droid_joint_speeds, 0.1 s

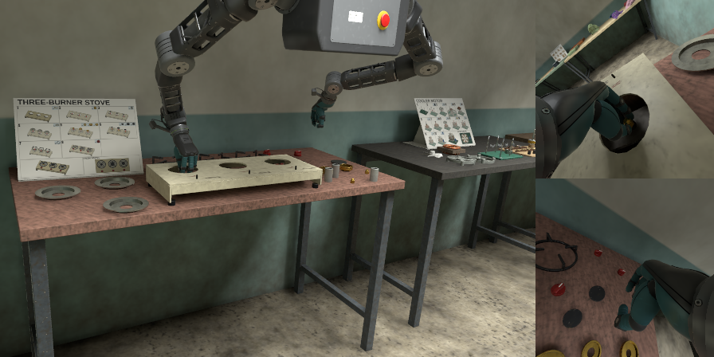R joints 7 64 -37 108 20 -56 71, 477 -398 176, -1 0 -100, 93 -38 -1, 16, tips 17 25 106, 17 69 107, 6 43 75, -10 41 66. L joints 54 24 -95 49 94 -87 -154, 442 240 54, 0 0 -100, 100 2 0, 5, tips 13 -35 124, 27 -55 126, 7 -54 125, -10 -43 55. Torso joints 587. Base. Camera -932 943 490, 76 -59 -27, -60 -80 6

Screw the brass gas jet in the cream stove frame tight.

[-0.01, 0.01, 0.00, 0.00, 0.00, 0.00, 0.00, 0.84, 0.000, 0.000, 0.000, 0.000, 0.000, 0.000, 0.000, 0.000, 0.000, 0.000, 0.000, 0.000, 0.00, 0.00, 0.00, 0.01, 0.00, 0.00, 0.01, 1.00, -0.029, 0.090, 0.030, 0.030, -0.070, 0.030, 0.001, -0.050, 0.029, 0.000, 0.000, 0.000, 0.000, 0.000, 0.000, 0.00]
